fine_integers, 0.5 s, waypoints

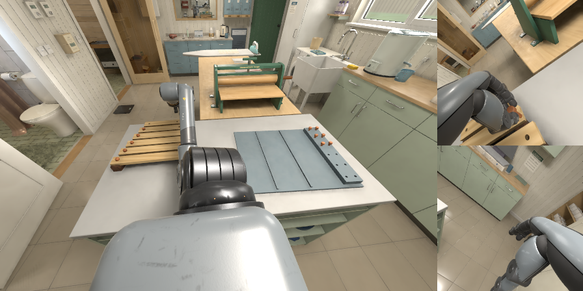R 586 -68 339, 0 0 -100, 100 0 0, 96, tips 17 -13 122, 29 106 123, 6 107 125, -18 107 121. L -54 786 127, 1 -1 -100, 3 -100 1, 8, tips 17 -34 123, 25 -59 125, 6 -58 125, -14 -43 57. Base. Head 83 45. Camera 60 81 588, 9 71 -70, 99 -12 0
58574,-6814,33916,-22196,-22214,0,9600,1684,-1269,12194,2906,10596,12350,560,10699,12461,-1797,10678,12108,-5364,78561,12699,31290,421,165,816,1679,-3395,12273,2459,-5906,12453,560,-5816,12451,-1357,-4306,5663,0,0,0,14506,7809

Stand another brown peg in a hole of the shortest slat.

58566,-6818,33925,-22204,-22216,3,9600,1682,-1267,12195,2905,10593,12350,560,10697,12462,-1797,10676,12109,-24222,85677,12372,30726,6281,39,0,1865,-5132,11679,2357,-4983,12136,560,-4915,12050,-1349,-4314,5665,0,0,-2,14500,7809
